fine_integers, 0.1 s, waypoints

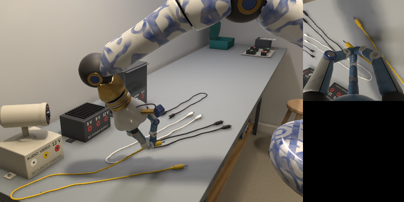R 510 168 75, -27 -47 -84, 42 73 -54, 0, tips 0 -6 145, 7 3 146, -6 3 146. Base. Camera 187 771 455, 44 -82 -36, -88 -47 1
51019,16840,7543,-7476,-27780,8214,0,0,-632,14505,732,279,14561,-617,299,14561,0,0,0

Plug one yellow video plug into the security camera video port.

53078,19480,7910,-1969,-29646,8779,1715,0,1126,13353,-1719,-981,12608,1734,-1004,12609,-15,30,-1
